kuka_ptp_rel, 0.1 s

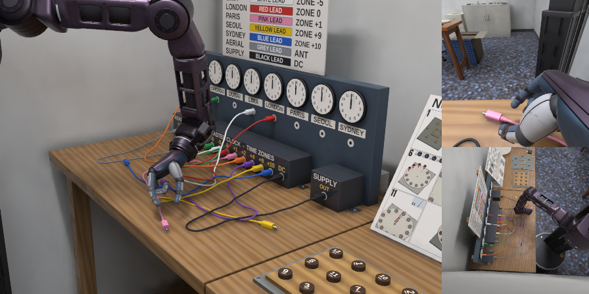R joints -25 94 -51 90 117 -67 -121, -2 -475 45, -61 -24 -76, -38 93 0, 16, tips 13 19 104, 13 59 105, 6 36 62, -8 34 55, -18 32 50. Torso joints 720. Base. Camera -1001 -714 492, 94 12 -31, 12 -99 0

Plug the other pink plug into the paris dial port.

PTP_REL {A1 -0.39, A2 -1.09, A3 -0.51, A4 -0.78, A5 -0.48, A6 0.85, A7 -0.34}
GRIP(6.3)
SET_thumb({thumb_x 0.0, thumb_y -5.6, thumb_z 1.0})
SET_index({index_x -1.0, index_y 5.5, index_z 2.0})
SET_middle({middle_x 0.0, middle_y 1.0, middle_z 2.0})
SET_ring({ring_x -1.0, ring_y 0.0, ring_z 1.0})
SET_little({little_x 0.0, little_y 0.0, little_z 1.0})
